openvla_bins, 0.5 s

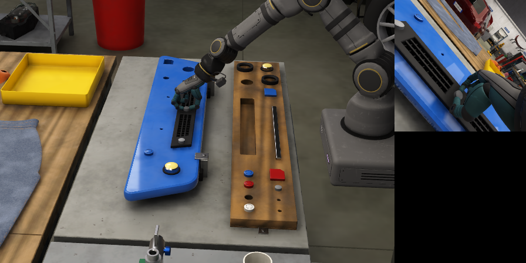R -33 -63 1957, -2 86 50, -100 0 -3, 7, tips 15 25 90, 15 51 91, 5 38 55. Base. Camera 969, 2 -86 -50

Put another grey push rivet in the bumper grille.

128 124 125 128 128 128 29 128 124 129 127 132 129 128 128 128 128 128 128
